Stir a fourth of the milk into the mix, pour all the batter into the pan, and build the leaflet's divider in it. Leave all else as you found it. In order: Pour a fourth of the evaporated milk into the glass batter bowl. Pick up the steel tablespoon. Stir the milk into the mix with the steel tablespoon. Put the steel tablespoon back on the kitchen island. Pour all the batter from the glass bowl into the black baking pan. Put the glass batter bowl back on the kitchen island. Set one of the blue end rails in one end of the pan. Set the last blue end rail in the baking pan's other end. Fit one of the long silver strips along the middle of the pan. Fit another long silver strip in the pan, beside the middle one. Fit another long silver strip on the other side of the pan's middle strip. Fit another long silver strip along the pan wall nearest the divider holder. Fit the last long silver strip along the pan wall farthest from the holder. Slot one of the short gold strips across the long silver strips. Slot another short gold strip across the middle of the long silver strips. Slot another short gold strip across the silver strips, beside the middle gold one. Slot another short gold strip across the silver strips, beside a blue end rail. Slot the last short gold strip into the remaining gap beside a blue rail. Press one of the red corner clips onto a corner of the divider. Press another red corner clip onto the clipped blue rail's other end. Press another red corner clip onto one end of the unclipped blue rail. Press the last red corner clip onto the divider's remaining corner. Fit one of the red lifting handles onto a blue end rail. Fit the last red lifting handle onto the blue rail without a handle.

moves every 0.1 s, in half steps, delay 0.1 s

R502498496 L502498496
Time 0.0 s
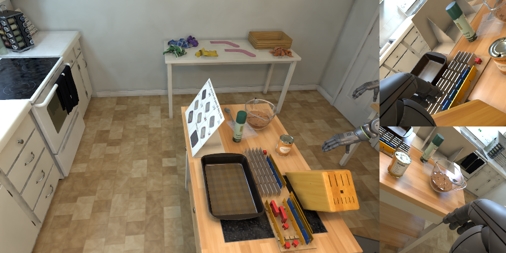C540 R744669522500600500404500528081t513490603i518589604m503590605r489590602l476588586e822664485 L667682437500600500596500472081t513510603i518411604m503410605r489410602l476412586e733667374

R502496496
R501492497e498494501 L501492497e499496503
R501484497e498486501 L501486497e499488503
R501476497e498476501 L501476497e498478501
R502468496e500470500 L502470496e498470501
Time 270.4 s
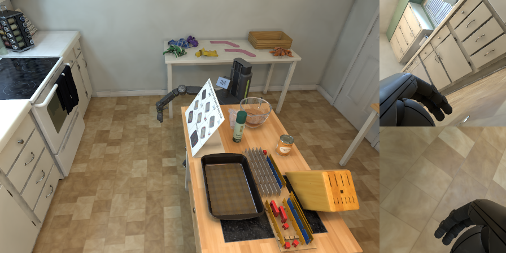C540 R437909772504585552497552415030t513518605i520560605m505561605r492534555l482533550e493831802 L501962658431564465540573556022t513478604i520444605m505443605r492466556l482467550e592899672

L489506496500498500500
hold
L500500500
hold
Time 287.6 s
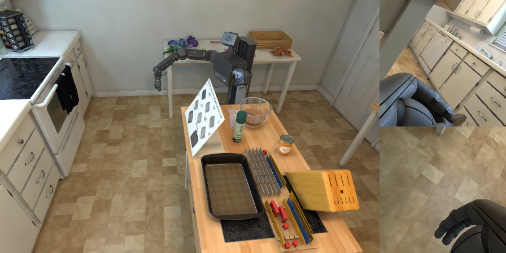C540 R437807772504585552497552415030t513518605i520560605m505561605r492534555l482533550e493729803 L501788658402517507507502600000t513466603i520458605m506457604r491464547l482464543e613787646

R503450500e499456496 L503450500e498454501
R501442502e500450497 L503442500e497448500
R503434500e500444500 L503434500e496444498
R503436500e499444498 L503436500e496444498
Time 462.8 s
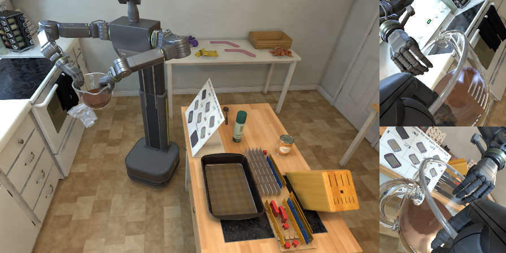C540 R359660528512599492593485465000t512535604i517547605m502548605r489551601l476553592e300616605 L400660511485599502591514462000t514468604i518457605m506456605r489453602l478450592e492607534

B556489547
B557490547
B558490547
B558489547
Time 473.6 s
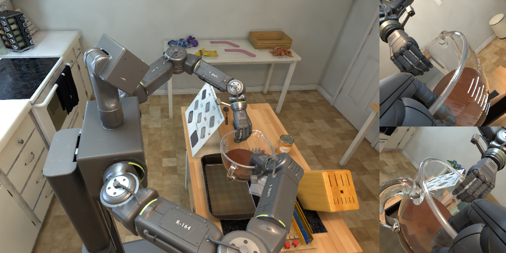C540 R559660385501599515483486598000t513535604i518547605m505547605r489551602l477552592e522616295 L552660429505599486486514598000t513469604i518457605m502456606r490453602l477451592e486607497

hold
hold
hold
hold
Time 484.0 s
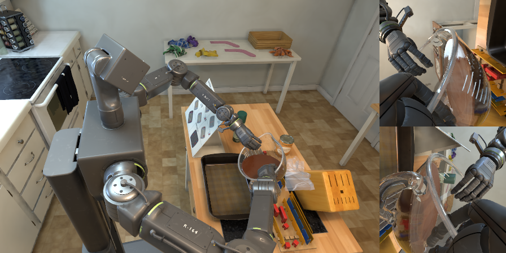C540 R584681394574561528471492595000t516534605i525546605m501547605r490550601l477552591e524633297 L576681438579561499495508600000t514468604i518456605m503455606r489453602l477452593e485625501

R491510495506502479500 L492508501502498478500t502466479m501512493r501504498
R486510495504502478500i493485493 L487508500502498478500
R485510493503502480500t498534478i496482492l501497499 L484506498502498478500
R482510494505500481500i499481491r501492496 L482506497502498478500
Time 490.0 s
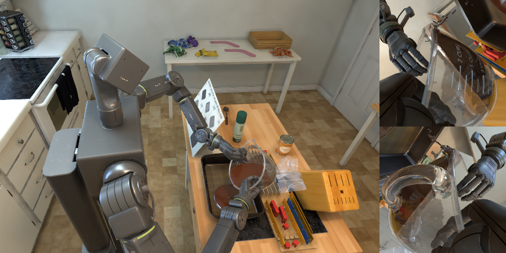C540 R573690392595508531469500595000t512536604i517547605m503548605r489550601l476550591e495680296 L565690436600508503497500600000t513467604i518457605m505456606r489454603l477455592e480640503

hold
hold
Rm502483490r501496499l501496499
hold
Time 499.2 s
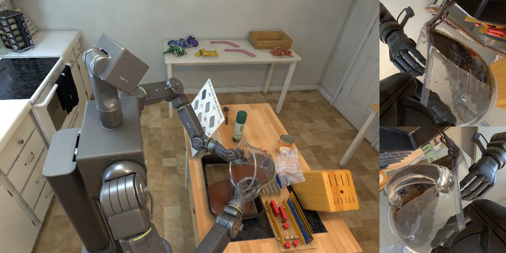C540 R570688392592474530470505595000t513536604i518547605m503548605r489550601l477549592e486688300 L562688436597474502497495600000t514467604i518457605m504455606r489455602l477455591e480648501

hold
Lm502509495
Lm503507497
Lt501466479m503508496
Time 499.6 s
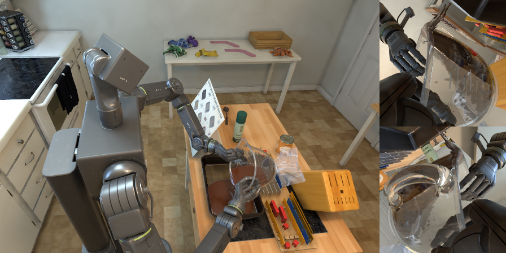C540 R570688392592474530470505595000t513536604i518547605m503548605r489550601l477549592e486688301 L562688436597474502497495600000t513468604i518457605m501456606r489455602l477455591e480648501

Rt501533479i499484493r500496498l502495498 Lm501510494
hold
hold
Ri500483492 Lm502509496
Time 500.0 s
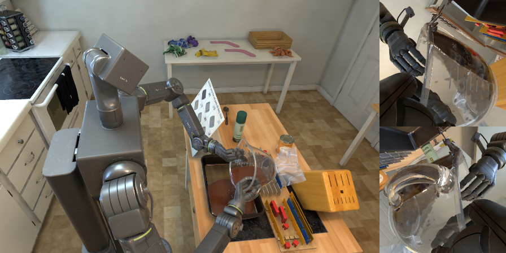C540 R570688392592474530470505595000t512536604i517547605m503548605r489550601l477549592e486688301 L562688436597474502497495600000t513467604i518457605m502455606r489455602l477455591e480648501

hold
hold
Ri501482492r500497499l501496498 Lm502511495l500503499
hold
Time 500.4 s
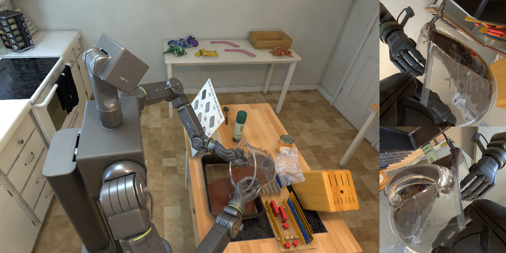C540 R570688392592474530470505595000t512536604i515547605m503548605r489550601l477549592e486688301 L562688436597474502497495600000t513467604i518457605m503455606r489455602l477455591e480648501

Lt500466480m501512494
Lm500513492
Rt502533479i501482491l501497499
hold
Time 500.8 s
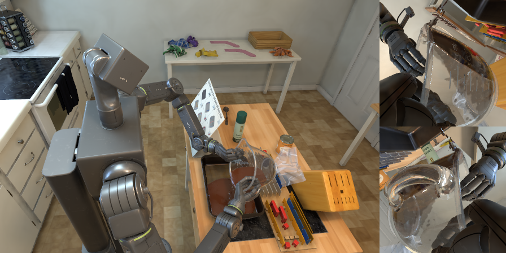C540 R570688392592474530470505595000t512536604i516547605m503548605r489550601l477549591e486688301 L562688436597474502497495600000t514467604i518457605m505455606r489455602l477455591e480648501

Lt500466479m502508495l501503499
hold
hold
hold
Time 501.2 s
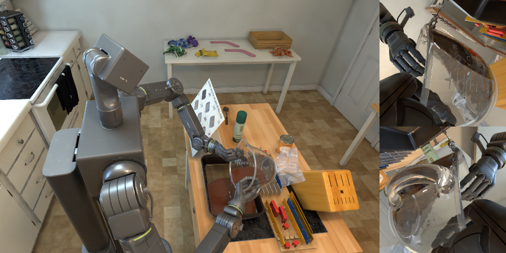C540 R570688392592474530470505595000t512536604i516546605m503548605r489550601l477550591e486688301 L562688436597474502497495600000t513468604i518457605m501455606r489455602l477455591e480648501

hold
Lm502510495
hold
hold
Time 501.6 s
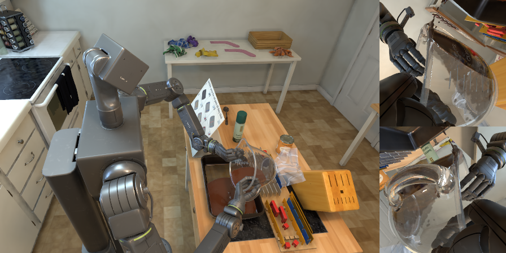C540 R570688392592474530470505595000t512536604i516547605m503548605r489550601l477550591e486688300 L562688436597474502497495600000t513467604i518457605m502455606r489455602l477455591e480648501

Rl499497499
hold
hold
hold
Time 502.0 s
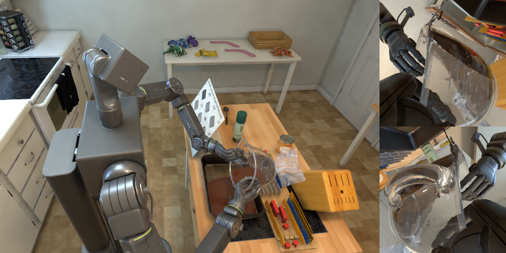C540 R570688392592474530470505595000t512536604i516547605m503548605r489550601l476550591e486688300 L562688436597474502497495600000t513467604i518457605m501455606r489455602l477455591e480648501

hold
hold
hold
hold
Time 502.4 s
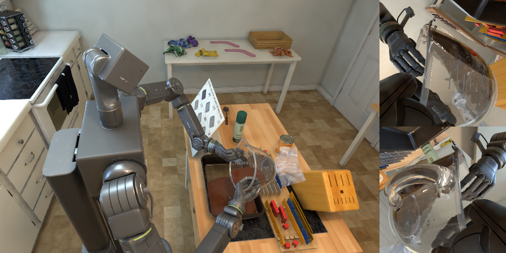C540 R570688392592474530470505595000t512536604i516547605m503548605r489550601l476550591e486688301 L562688436597474502497495600000t513467604i518457605m501455606r489455602l477455591e480648501

hold
hold
hold
hold
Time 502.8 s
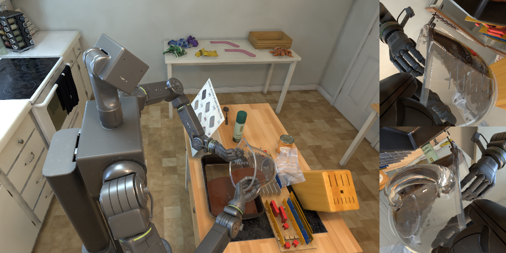C540 R570688392592474530470505595000t512536604i516547605m503548605r489550601l476550591e486688301 L562688436597474502497495600000t513467604i518457605m501455606r489455602l477455591e480648501

hold
hold
hold
Rt501533479l501496499
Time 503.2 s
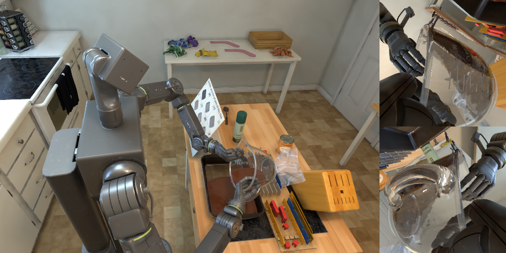C540 R570688392592474530470505595000t512536604i516547605m503548605r489550601l476550591e486688301 L562688436597474502497495600000t513467604i518457605m501455606r489455602l477455591e480648501

hold
Lm503511494l500503499
hold
hold
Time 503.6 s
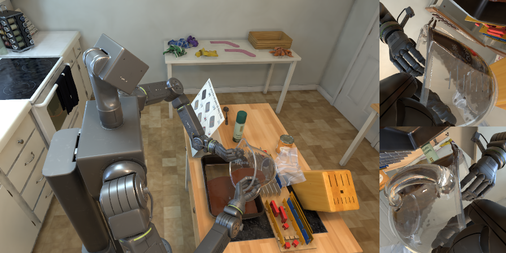C540 R570688392592474530470505595000t512536604i516546605m503548605r489550601l476549591e486688301 L562688436597474502497495600000t513467604i518457605m502455606r489455602l476455591e480648501

hold
hold
hold
hold
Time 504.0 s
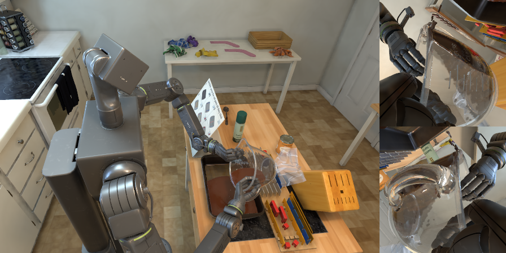C540 R570688392592474530470505595000t512536604i516546605m503548605r489550601l476550591e486688301 L562688436597474502497495600000t513467604i518457605m504455606r489455602l476455592e480648501

hold
hold
hold
hold
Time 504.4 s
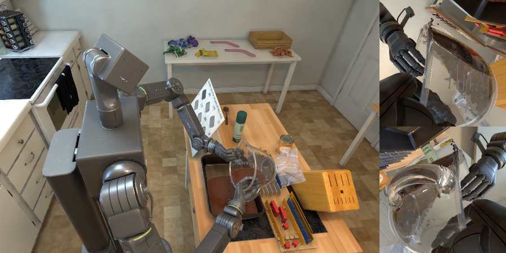C540 R570688392592474530470505595000t512536604i516546605m503548605r489550601l476550591e486688301 L562688436597474502497495600000t513467604i518457605m504455606r489455602l476455592e480648501

hold
hold
R495492496503498492500 L494492501499500492500m500512493l501504499
R494492495505498486500e506498499 L493490499501500486500
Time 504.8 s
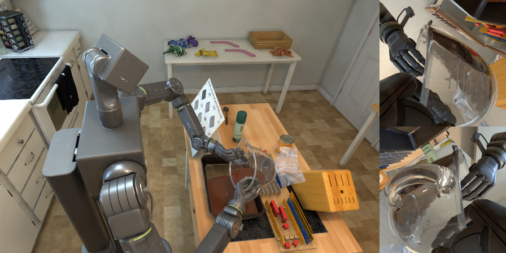C540 R570688392592474530470505595000t512536604i516546605m503548605r489550601l476550591e486688301 L562688436597474502497495600000t513467604i518457605m504455606r489455602l476455592e480648501

R491490495506500482500e504498501 L491490498502500481500
R492490494505500481500 L492490497502500481500
R492490494505500481500 L492490497503500480500m501511494l502504498
R492490494505500481500 L492490497500500480500
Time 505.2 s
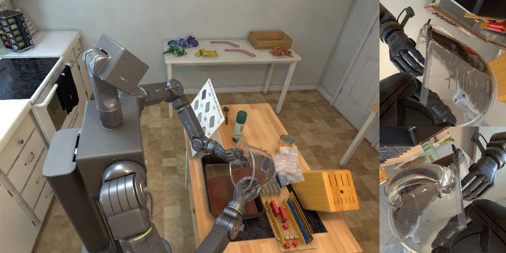C540 R569687392589466530470506595000t512536604i516546605m503548605r489550601l476550591e487688300 L561687436594467502496494600000t513467604i518457605m503456606r489455602l476455592e480649500

R494490495505500481500e508500503 L493490499502500478500
R494490495505500481500e512498501 L493488499500500480500m503510495
R494490495505500481500e514496501 L493488499503500480500e513508487
R494490495506500482500e513496503 L494488498502500481500
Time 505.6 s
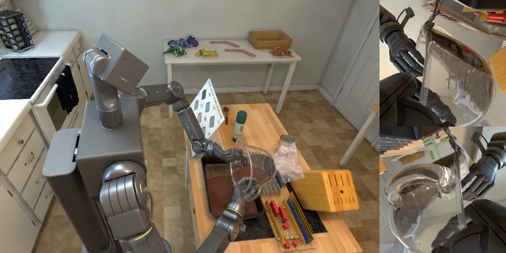C540 R568686391585457530471508595000t512536604i516547605m503548605r489550601l476549591e487688301 L560686435590457501495493600000t513468604i518457605m501456606r489455602l477455591e481651499

R494488495505498481500e515494504 L494488498502500478500
R494488495505498481500e515494504 L492490497500500480500
R494488495505500481500e515494504 L492490497500500480500
R494490495505500481500e516496505 L492490497502502481500e501520488
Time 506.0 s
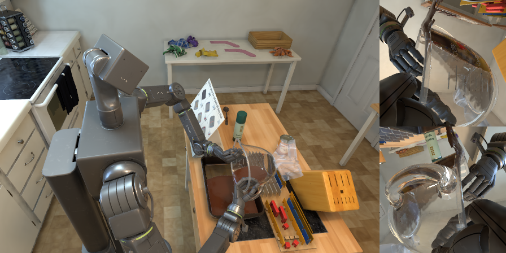C540 R567685391580448529471509595000t512536604i516547605m503548605r489550601l476549591e489687301 L560685435585448500494491599000t513467604i518457605m501456606r489455602l476455591e482652497

R494490495505500481500e516494505 L494488498503502480500e497522490
R494488495505498481500e518494506 L494488498503502480500t500466479m503511494l501503499e497524490
R494490495505498481500e518494506 L494488498502500478500e499522489
R494488495505500481500e519494507 L492490497500500480500e500522487
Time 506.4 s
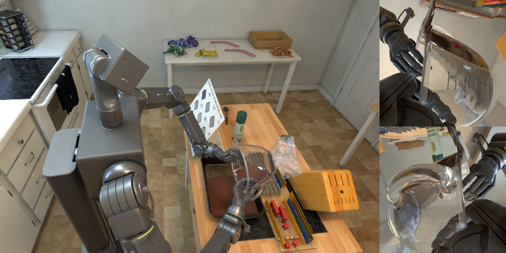C540 R566684390574439528472510596000t512536604i516547605m503548605r489550601l476549591e491686301 L559684434580439499494490599000t513468604i518457605m501456606r489455602l476455591e482655496

R495488496505500481500e519494507 L494488498500500480500e500522487
R495488496506500482500e518494509 L494488498502500481500e501520488
R495490496505498486500
hold
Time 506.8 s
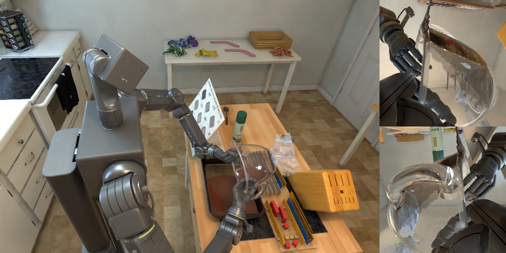C540 R566682390568431527474511596000t512536604i516547605m503548605r489550601l476549591e493686302 L558683434573432498492489599000t513468604i518457605m501456606r489455602l476455592e481659495

L496494499499502494500
hold
R497494498501500498500
hold
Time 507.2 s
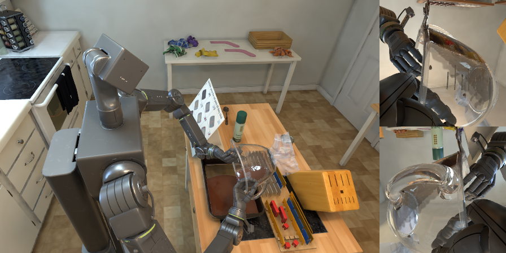C540 R566682389566429526474511596000t512536604i516546605m503548605r489550601l476549591e494685302 L558682433571430498492489599000t513467604i518457605m501456606r489455602l476455592e481659494

Lt499466479m503512493
hold
hold
Lm498511494
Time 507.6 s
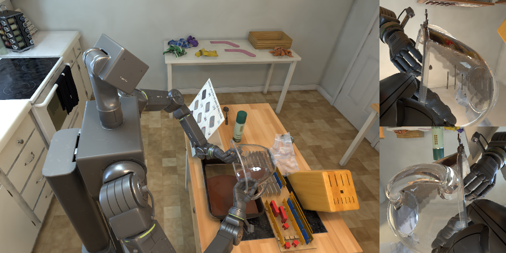C540 R566682389566429526474511596000t512536604i516547605m503548605r489550601l476549591e494685302 L558682433571429498492489599000t513467604i518457605m506456606r489455602l476455592e481659494

hold
hold
hold
Lt500466479l502504499
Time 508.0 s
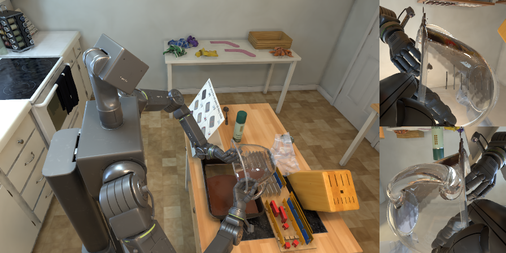C540 R566682389566429526474511596000t512536604i516547605m503548605r489550601l476549591e494685302 L558682433571429498492489599000t513467604i518457605m508456605r489455602l476455592e481659494

hold
hold
hold
Lm497512494l503504498
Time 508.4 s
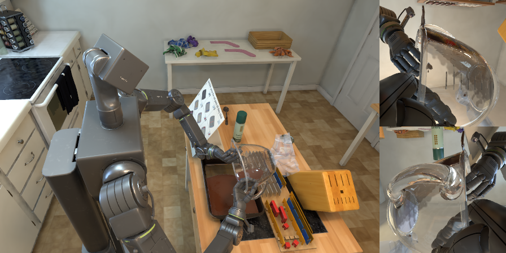C540 R566682389566429526474511596000t512536604i516547605m503548605r489550601l476549591e494685302 L558682433571429498492489599000t513467604i518457605m507456605r489455602l477456592e481659494

hold
hold
Lm501510495l503503498
hold
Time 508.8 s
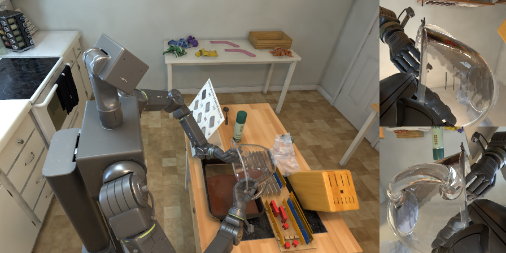C540 R566682389566429526474511596000t512536604i516547605m503548605r489550601l476549591e494685302 L558682433571429498492489599000t512468604i518457605m501456606r489455602l477456592e481659494

hold
Lt501465479l501502499
hold
hold
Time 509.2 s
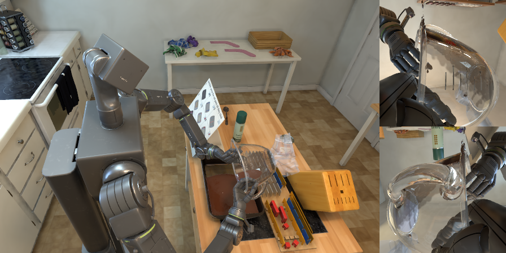C540 R566682389566429526474511596000t512536604i516547605m503548605r489550601l476549591e494685302 L558682433571429498492489599000t512468604i518457605m501456606r489455602l478456591e481659494

hold
Lm503510494l500502499
hold
Rr501496498l502496499
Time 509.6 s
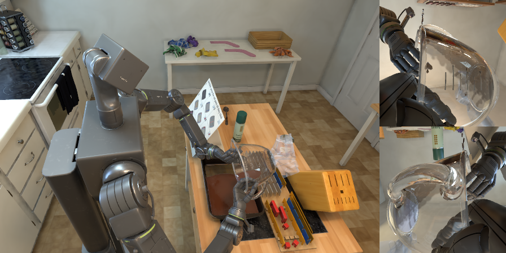C540 R566682389566429526474511596000t512536604i516547605m503548605r489550601l476549591e494685302 L558682433571429498492489599000t513468604i518457605m502456606r489455602l478455591e481659494

hold
Lm500511494r501508496l500502499
hold
hold
